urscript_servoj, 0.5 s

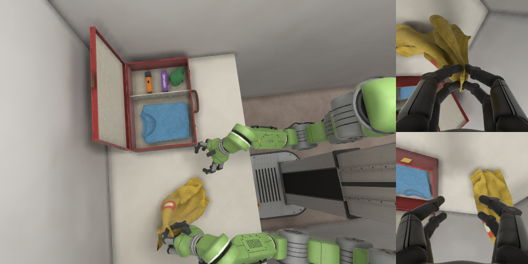R joints 1 -18 30 116 147 122 34, 484 -165 226, 48 15 -87, -29 96 0, 64, tips 19 -40 147, 18 40 147, -18 40 146, -18 -40 147. L joints -13 0 59 74 136 120 -6, 628 83 360, 58 -9 -81, 76 42 50, 0, tips 19 9 145, 18 -6 143, -18 -8 144, -18 7 144. Torso joints 834. Base. Camera 515 -77 1257, -2 -19 -98, -99 12 -1
servoj([0.0127, -0.3161, 0.5242, 2.0163, 2.5609, 2.1314, 0.5931]) # right
rq_move(125) # right
set_thumb([0.019, -0.040, 0.147]) # right
set_index([0.018, 0.040, 0.147]) # right
set_middle([-0.018, 0.040, 0.146]) # right
set_ring([-0.018, -0.040, 0.147]) # right
servoj([-0.2253, 0.0020, 1.0334, 1.2905, 2.3820, 2.0969, -0.1046]) # left
rq_move(255) # left
set_thumb([0.019, 0.009, 0.145]) # left
set_index([0.018, -0.006, 0.143]) # left
set_middle([-0.018, -0.008, 0.144]) # left
set_ring([-0.018, 0.007, 0.144]) # left
set_torso([0.834])
set_base([0.000, 0.000, 0.0000])

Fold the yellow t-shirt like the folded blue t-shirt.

servoj([0.0268, -0.3621, 0.5559, 2.1058, 2.5618, 2.1944, 0.5279]) # right
rq_move(92) # right
set_thumb([0.019, -0.047, 0.147]) # right
set_index([0.018, 0.047, 0.147]) # right
set_middle([-0.018, 0.047, 0.147]) # right
set_ring([-0.018, -0.047, 0.147]) # right
servoj([-0.2365, 0.0387, 1.1212, 1.2753, 2.3770, 2.0911, -0.2617]) # left
set_thumb([0.019, -0.010, 0.135]) # left
set_index([0.018, 0.018, 0.129]) # left
set_middle([-0.018, 0.018, 0.129]) # left
set_ring([-0.018, -0.019, 0.130]) # left
